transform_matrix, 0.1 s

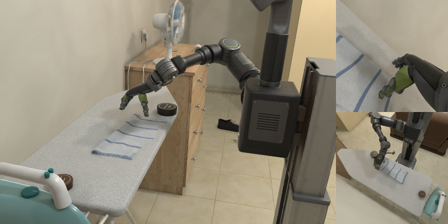R 527 -125 939, 9 -3 -100, 99 -11 9, 83, tips 16 -1 114, 25 100 110, 7 102 114, -11 102 110, -29 96 92. Camera 151 1045 1418, 19 -91 -37, -98 -22 4
matrix: 0.114 0.990 0.086 0.527 0.993 -0.112 -0.027 -0.125 -0.017 0.089 -0.996 0.939; gripper: 0.083; thumb: 0.016 -0.001 0.114; index: 0.025 0.100 0.110; middle: 0.007 0.102 0.114; ring: -0.011 0.102 0.110; little: -0.029 0.096 0.092

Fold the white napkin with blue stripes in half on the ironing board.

matrix: 0.116 0.990 0.085 0.529 0.993 -0.113 -0.031 -0.163 -0.021 0.088 -0.996 0.933; little: -0.029 0.097 0.091
